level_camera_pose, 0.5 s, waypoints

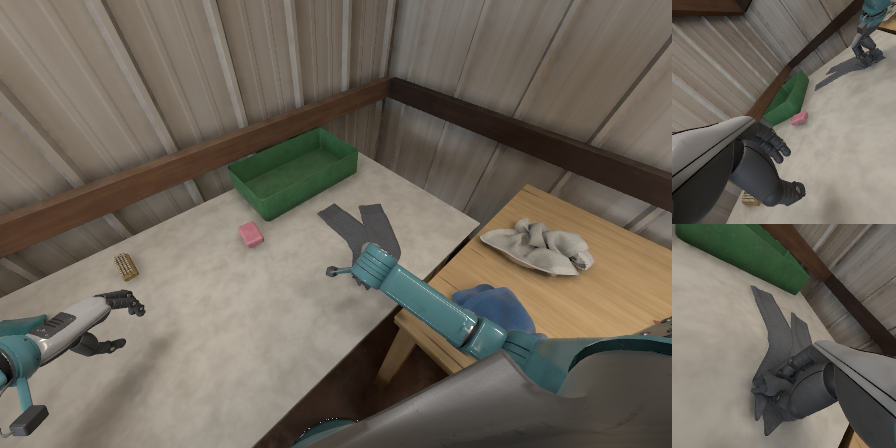R 83 616 378, 0 100 0, 23 0 97, 2, tips 13 41 122, 24 56 124, 4 59 125. L -391 490 183, 6 97 25, -22 26 -94, 41, tips 15 -19 125, 21 -74 125, 4 -74 125. Base. Head -22 48. Camera 633, 0 74 67, 100 0 0
R521654344500600500523500597002t500500500i500500500m500500500 L402623296506597525478526406041t500500500i500500500m500500500 B500500500 E500500

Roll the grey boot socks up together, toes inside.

R521647346500600500523500597000t506531484i496480490m501488495 L402623296506597525478526406040 E501500
